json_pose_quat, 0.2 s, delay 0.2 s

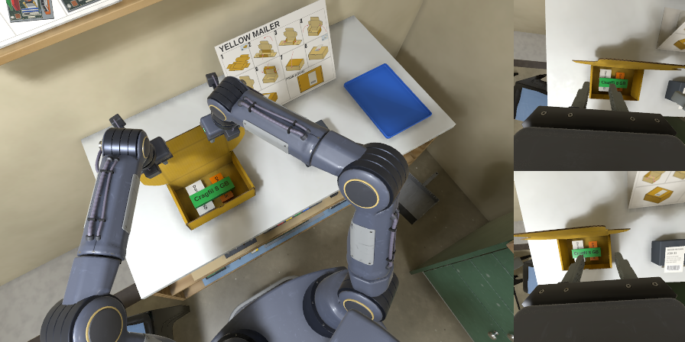R 569 -96 312, 28 6 -96, 0 -100 -6, 57. L 575 96 310, 27 -6 -96, -1 -100 6, 36. Base. Camera 125 23 1078, 36 -17 -92, -49 -87 -3
{"right": {"position": [0.569, -0.096, 0.312], "rotation": [0.030, -0.990, 0.004, -0.139], "gripper": 0.057}, "left": {"position": [0.575, 0.096, 0.310], "rotation": [0.031, 0.990, 0.002, 0.138], "gripper": 0.036}, "base": [0.000, 0.000, 0.000]}

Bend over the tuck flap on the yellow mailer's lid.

{"right": {"position": [0.627, -0.086, 0.327], "rotation": [0.025, -0.985, 0.006, -0.171]}, "left": {"position": [0.626, 0.071, 0.328], "rotation": [0.027, 0.985, 0.005, 0.173]}}
